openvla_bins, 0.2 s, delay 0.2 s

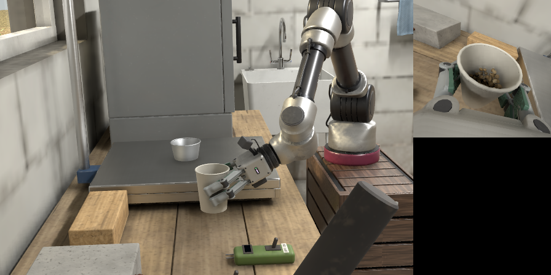R 9 124 1344, -88 48 0, -14 -25 96, 74. Camera 528, -4 -97 -26

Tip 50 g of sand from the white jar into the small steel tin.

129 140 130 128 128 128 159
